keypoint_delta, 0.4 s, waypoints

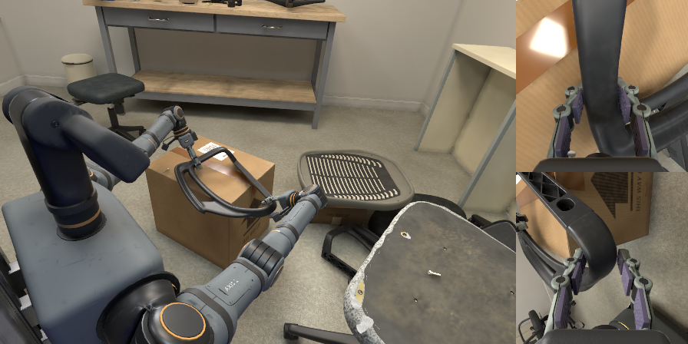R 82 737 831, -52 68 52, 53 73 -43, 42. L -216 727 1076, 40 90 -18, 34 -33 -88, 36. Camera 1166, 3 57 82, 100 -5 0

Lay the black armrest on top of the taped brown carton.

R501503500485475513511519489 L500503499496503508504497490
